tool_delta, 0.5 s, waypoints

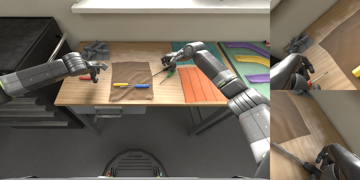R 202 549 537, 0 100 0, -55 1 84, 16, tips 17 25 106, 17 69 107, 7 44 75, -10 40 66, -21 39 59. L -206 511 431, 0 100 0, -2 0 -100, 16, tips 17 -25 107, 18 -69 108, 7 -43 74, -10 -40 66, -22 -39 60. Base. Head 0 52. Camera 1337, 0 83 56, 100 0 0

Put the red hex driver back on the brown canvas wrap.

R500498507499500500501t499499500i500500500m500500500r500500500l500500500 L412482498500500502500t500500500i500501500m500500500r500500500l500500500 B500500500 E499500
